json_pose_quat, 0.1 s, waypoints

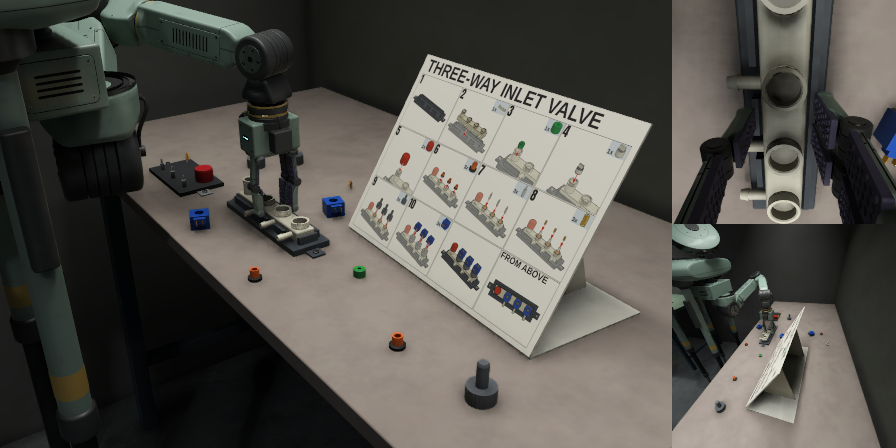R 500 3 895, 0 0 -100, 100 -1 0, 43. Base. Camera -29 -991 1391, 49 75 -44, 83 -56 -2
{"arm": {"position": [0.500, 0.003, 0.895], "rotation": [0.001, -0.710, -0.704, 0.000], "gripper": 0.043}, "base": [0.000, 0.000, 0.000]}

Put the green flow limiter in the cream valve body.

{"arm": {"position": [0.501, 0.001, 0.912], "rotation": [0.001, -0.712, -0.702, -0.002]}}
